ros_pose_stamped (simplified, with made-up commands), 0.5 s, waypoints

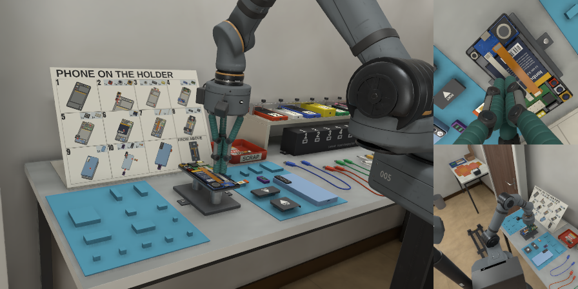R 346 -327 76, 0 0 -100, 96 26 0, 2. Base. Camera 647 439 390, -34 -89 -30, -94 32 10
pose: {position: {x: 0.3456, y: -0.3265, z: 0.0760}, orientation: {x: 0.607, y: 0.795, z: -0.002, w: 0.000}}
gripper: {position: 0.0022}
base: {forward: 0.0000, left: 0.0000, turn_left: 0.000}

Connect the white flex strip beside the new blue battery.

pose: {position: {x: 0.3455, y: -0.3265, z: 0.0566}, orientation: {x: 0.607, y: 0.795, z: -0.002, w: 0.001}}
gripper: {position: 0.0003}
